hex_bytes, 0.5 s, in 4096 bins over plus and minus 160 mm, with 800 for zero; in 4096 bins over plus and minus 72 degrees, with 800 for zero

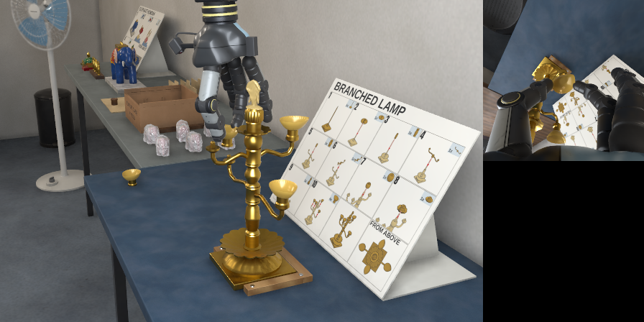R -22 289 985, 7 100 -4, 48 0 88, 37, tips 0 -31 176, 30 95 176, 0 28 177, -30 95 176. Base. Camera 522, 0 34 94, 100 -1 0

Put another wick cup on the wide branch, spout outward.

7EA7FE834800800800DB8800800800800800800800800800800800800800800800
